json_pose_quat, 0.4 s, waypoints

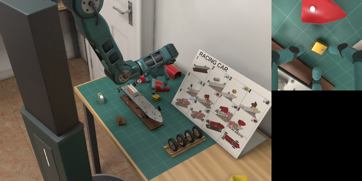R 450 -4 72, 0 1 -100, 0 -100 -1, 54, tips 0 -35 153, 31 18 152, -30 18 152. Base. Camera -473 -748 997, 57 54 -62, 68 -73 -2
{"arm": {"position": [0.450, -0.004, 0.072], "rotation": [0.003, -1.000, -0.002, 0.000], "gripper": 0.054, "thumb": [0.000, -0.035, 0.153], "index": [0.031, 0.018, 0.152], "middle": [-0.030, 0.018, 0.152]}, "base": [0.000, 0.000, 0.000]}

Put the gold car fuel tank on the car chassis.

{"arm": {"position": [0.451, -0.004, 0.021], "rotation": [-0.002, -1.000, -0.002, -0.002], "middle": [-0.031, 0.018, 0.152]}}
